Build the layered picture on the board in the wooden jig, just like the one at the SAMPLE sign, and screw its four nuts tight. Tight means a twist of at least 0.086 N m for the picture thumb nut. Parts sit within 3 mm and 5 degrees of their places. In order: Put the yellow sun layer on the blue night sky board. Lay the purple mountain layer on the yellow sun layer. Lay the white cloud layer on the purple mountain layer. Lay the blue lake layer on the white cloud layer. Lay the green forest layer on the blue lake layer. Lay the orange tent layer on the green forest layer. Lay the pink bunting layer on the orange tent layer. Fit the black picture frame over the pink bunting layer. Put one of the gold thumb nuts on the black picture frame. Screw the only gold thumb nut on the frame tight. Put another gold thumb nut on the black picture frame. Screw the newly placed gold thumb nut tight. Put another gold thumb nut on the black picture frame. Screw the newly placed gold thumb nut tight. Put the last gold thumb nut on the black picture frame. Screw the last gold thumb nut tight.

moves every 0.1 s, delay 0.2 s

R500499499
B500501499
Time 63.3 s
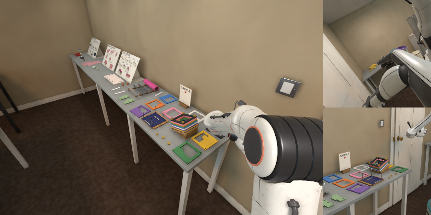C534 R617608334595524482488477404136t521485675i530648677m506649678r482650673l460647646e549548291 E513534

B501505497
B503511495
B504517492
B506522489
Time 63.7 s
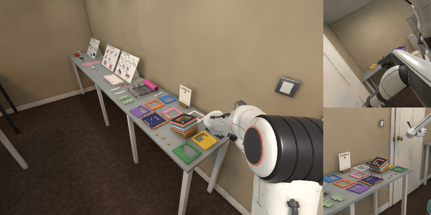C534 R617608334595524482488477403136t521485675i530648677m506649678r482650673l460647646e549548290 E513534

B507527487
B508532485
B509537482
B511542479
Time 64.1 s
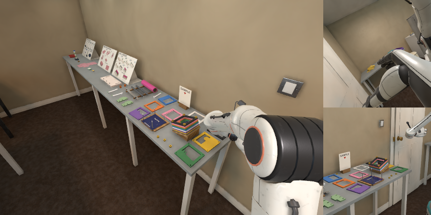C534 R617608334595524482488477403136t521485675i530648677m506649678r482650673l460647646e549548291 E513534

B512546477
B513549476
B514553474
B515556472
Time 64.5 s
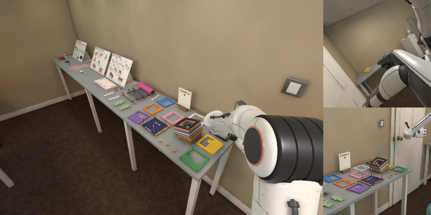C534 R617608334596524482488477403136t521484675i530648677m506649678r482650673l460647646e551548290 E513534

B516560470
B517563469
R500500499 B518564468
B518566467
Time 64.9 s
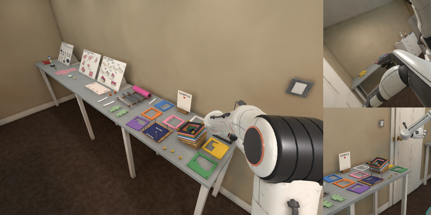C534 R617608334596524482488477403136t521484675i530648677m506649678r482650673l460647646e552548289 E513534

B518568466
B519570466
B520571465
B519569466
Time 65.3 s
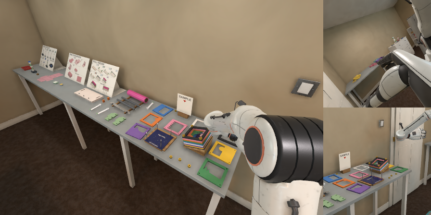C534 R617608334596524482488477403136t521484675i530648677m506649678r482650673l460647646e552548289 E513534

B519569465
B519569466
B519569466
B518568466
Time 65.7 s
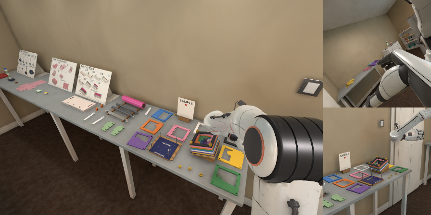C534 R617608334596524482488477403136t521484675i530648677m506649678r482650673l460647646e549548291 E513534

B517565468
B517562469
B517560470
B516558471
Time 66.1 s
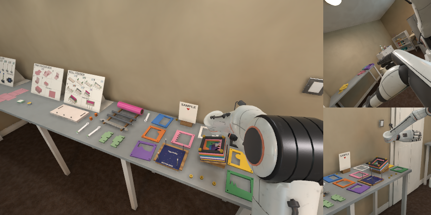C534 R617608334596524482488477403136t521484675i530648677m506649678r482650673l460647646e552548289 E513534

B514554473
B513551475
B512546478
B511542479
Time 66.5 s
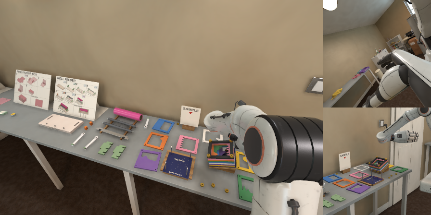C534 R617608333596524482488477404136t521484675i530648677m506649678r482650673l460647646e549548291 E513534

B510538481
B509533484
B507529486
B506524488
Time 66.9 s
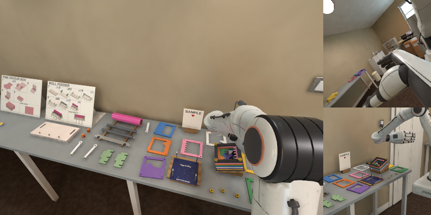C534 R617608333596524482488477404136t521484675i530648677m506649678r482650673l460647646e549548291 E513534

B504518491
B503512494
B502507496
hold
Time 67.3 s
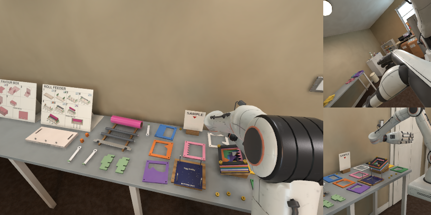C534 R617608333596524482488477404136t521484675i530648677m506649678r482650673l460647646e549548291 E513534

hold
hold
hold
E500501
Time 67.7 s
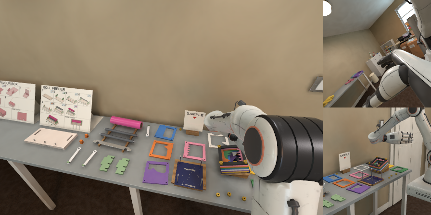C534 R617608334595524482488477404136t521484675i530648677m506649678r482650673l460647646e549548291 E513534

E491514
E476539
E459565
E453576
E460564
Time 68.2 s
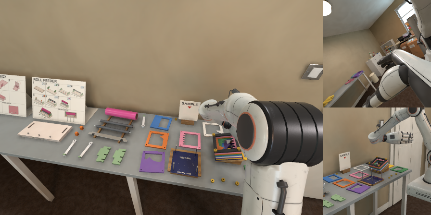C544 R604604347597524493498477403136t521484675i530648677m506649678r482650673l460647646e542544297 E506544

hold
hold
hold
hold
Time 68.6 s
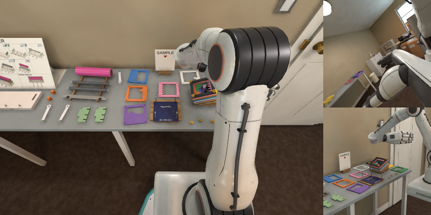C554 R591600360597524503509477403136t521484675i530648677m506649678r482650673l460647646e534541304 E500554

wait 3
Rm500499500
Ri498500500m500483501r500491501l500499501
Ri495500500m501438481r500454496l502475509
Ri493500499m502420447r502415462l507431500
Ri494500499m503442437r503426433l510414462
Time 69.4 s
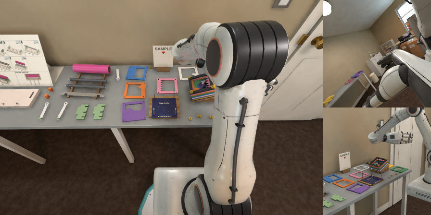C555 R590600361597524504509477403136t521485675i529648677m506636678r482642673l460645647e534540304 E500554

Rm502478456r503464432l506444435
Rr501493463l502483448
Rm500499492r501500488l500500475
Rm500500494r500500497l501500493
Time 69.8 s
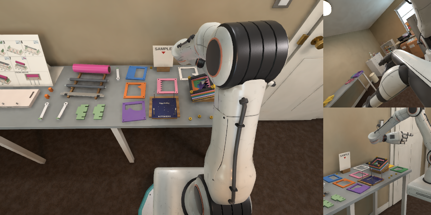C555 R590600361597524504509477403099t521484675i522648676m509562611r486557598l469555593e534540304 E500554

Ri500498501r500500498l501500496
R501498501499495502500t500506501i500487502
R501496505496487504500t500511502i500481502r500500499
R502494508494479507500t500512501
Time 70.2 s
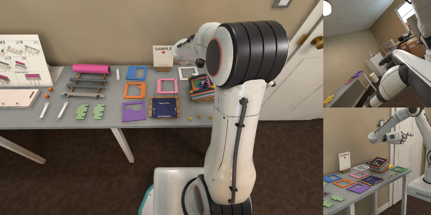C555 R590600361597525506512476404095t521486676i522643677m509562605r486557594l470555585e534540302 E500554

R502493511493474509500t500512500i500489500
R502493512492473509500t500510500i500488500
R503493513490472509500t500511500i500488500
R504493514490472509500t500511500i500489497
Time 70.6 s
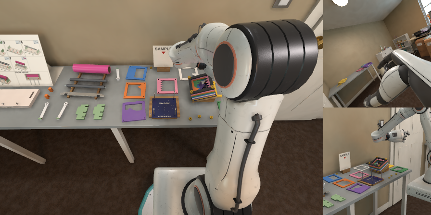C555 R591598367588535532543471414072t522501677i522625678m509562605r486557594l470555585e534533286 E500554

R504492514490472508500t500510500i500488489
R504492514489472507500t500510500i501488481
R504492514488472506500t500509497i502489483
R504492515488473505500t500509491i502490490
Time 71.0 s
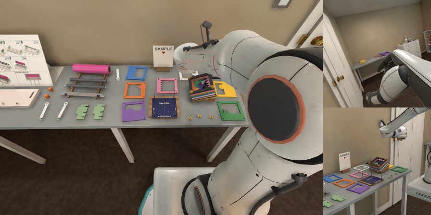C555 R592596375564551558576467444049t522514677i522607670m509562605r486557594l470555585e539529262 E500554

R504492515488474505500t501510483i502490497
R504492516488474504500t501510481i500494499
R505492517488473503500t501511487i500495500
R505492516488475502500t501510495i500496501
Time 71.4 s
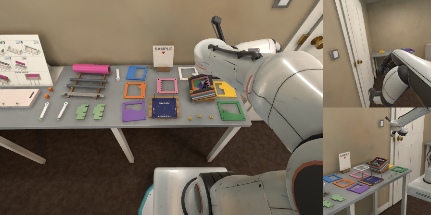C555 R592595384534566567593467485028t523528663i525594656m509562605r486557594l470555585e538530244 E500554

R504492514490479501500t501509499i500496500
R503493513491482500500
R503494512493484499500
R503494510494487499500i500499500
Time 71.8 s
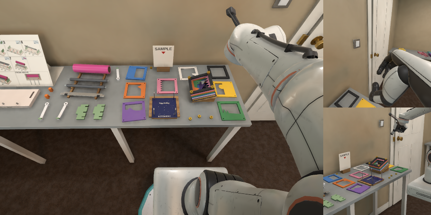C555 R592593391509578562593471524014t524540655i525590657m509561605r486557594l470555585e534531243 E500554

R503495508495489499500t500501500
R503496508495489499500t500502500
R504496509495489498500t500501499i500497499l500500499
R504496509495489498500t500502500i500499500
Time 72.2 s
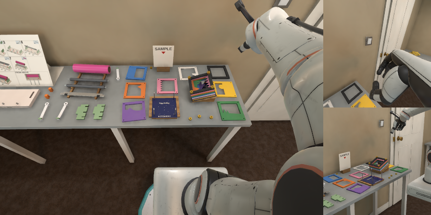C555 R592592395497585553585474547011t524543655i525589657m509561605r486557594l470555585e534530247 E500554

R503496509494489498500t501503499i501497499r500500499
R502496510494489498500t500501500i500501500r500501500
R502497510494489499500r500500501
R502497511494487498500i500501500r500500501
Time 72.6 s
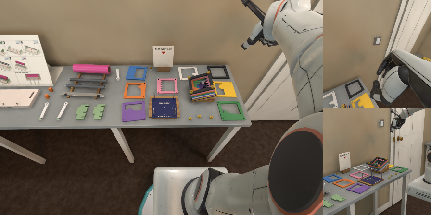C555 R593590399491589544574477563008t524545654i525588656m509561605r486557593l469555584e536529254 E500554

R501495513493485497500
R500496509495489498500
hold
R500499499
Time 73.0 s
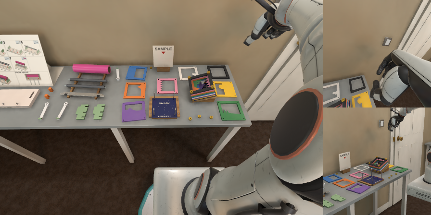C555 R593589404486593533561482577009t524545654i525589656m509562605r486557594l469555584e540529262 E500554

hold
hold
hold
R501500499
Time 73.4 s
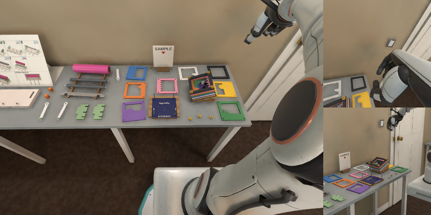C555 R593589404486593533560482578009t524545654i525589656m509562605r486557594l469555584e540529262 E500554

hold
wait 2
R500500499
R500503499e500504500
R500509499e500510500
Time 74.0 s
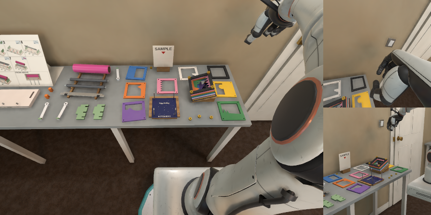C555 R593589404486593533560482578009t524545654i525589656m509562605r486557594l469555584e540529262 E500554

R500515499e500516500
R500520499e500519500
R500524499e500520500
R500522500e500520500
